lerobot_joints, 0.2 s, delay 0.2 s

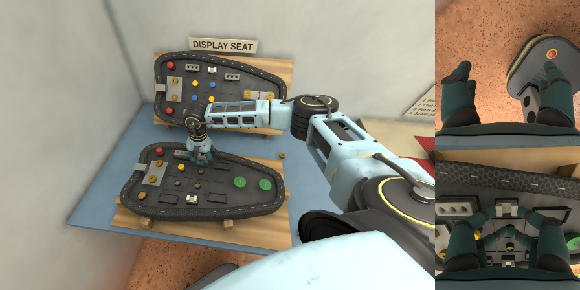R joints 72 39 -89 89 -104 80 -1, 498 -172 891, 0 0 -100, -61 -80 0, 27, tips 18 -23 130, 19 21 130, -19 5 125, -19 -5 125. L joints -21 28 -41 51 -163 18 -30, 64 318 485, 0 0 -100, 48 -88 0, 112, tips 19 66 131, 19 -66 131, -19 -66 131, -19 66 131. Torso joints 756. Base. Head -29 50. Camera 120 -37 1452, 56 -31 -77, -48 -88 0
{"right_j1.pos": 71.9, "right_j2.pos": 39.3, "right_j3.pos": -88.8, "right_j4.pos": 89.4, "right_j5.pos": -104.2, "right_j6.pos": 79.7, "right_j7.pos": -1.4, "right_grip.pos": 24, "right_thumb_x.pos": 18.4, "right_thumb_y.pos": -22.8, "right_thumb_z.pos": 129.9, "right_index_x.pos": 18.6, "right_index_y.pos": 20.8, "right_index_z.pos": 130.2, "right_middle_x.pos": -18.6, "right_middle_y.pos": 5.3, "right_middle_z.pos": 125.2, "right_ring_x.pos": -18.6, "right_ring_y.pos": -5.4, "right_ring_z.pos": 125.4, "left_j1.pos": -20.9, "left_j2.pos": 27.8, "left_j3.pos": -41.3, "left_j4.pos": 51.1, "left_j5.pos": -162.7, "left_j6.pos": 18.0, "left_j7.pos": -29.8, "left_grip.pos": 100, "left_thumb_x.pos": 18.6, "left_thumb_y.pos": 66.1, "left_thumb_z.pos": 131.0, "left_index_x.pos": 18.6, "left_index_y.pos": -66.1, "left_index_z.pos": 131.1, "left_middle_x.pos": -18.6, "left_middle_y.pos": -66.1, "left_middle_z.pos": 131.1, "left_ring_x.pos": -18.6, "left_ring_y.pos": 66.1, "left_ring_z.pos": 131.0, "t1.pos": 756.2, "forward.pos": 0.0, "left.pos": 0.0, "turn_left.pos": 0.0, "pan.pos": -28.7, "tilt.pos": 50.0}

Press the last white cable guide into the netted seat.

{"right_j1.pos": 71.3, "right_j2.pos": 39.0, "right_j3.pos": -89.1, "right_j4.pos": 88.8, "right_j5.pos": -104.6, "right_j6.pos": 78.9, "right_j7.pos": -1.5, "right_grip.pos": 10, "right_thumb_x.pos": 18.4, "right_thumb_y.pos": 14.3, "right_thumb_z.pos": 109.9, "right_index_x.pos": 17.1, "right_index_y.pos": -30.0, "right_index_z.pos": 88.1, "right_middle_x.pos": -18.6, "right_middle_y.pos": -28.2, "right_middle_z.pos": 96.6, "right_ring_x.pos": -18.6, "right_ring_y.pos": 28.4, "right_ring_z.pos": 96.3, "left_j1.pos": -20.9, "left_j2.pos": 27.8, "left_j3.pos": -41.3, "left_j4.pos": 51.2, "left_j5.pos": -162.6, "left_j6.pos": 18.1, "left_j7.pos": -29.9, "left_grip.pos": 100, "left_thumb_x.pos": 18.6, "left_thumb_y.pos": 66.1, "left_thumb_z.pos": 131.0, "left_index_x.pos": 18.6, "left_index_y.pos": -66.1, "left_index_z.pos": 131.1, "left_middle_x.pos": -18.6, "left_middle_y.pos": -66.1, "left_middle_z.pos": 131.1, "left_ring_x.pos": -18.6, "left_ring_y.pos": 66.1, "left_ring_z.pos": 131.0, "t1.pos": 756.1, "forward.pos": 0.0, "left.pos": 0.1, "turn_left.pos": 0.0, "pan.pos": -28.7, "tilt.pos": 50.0}
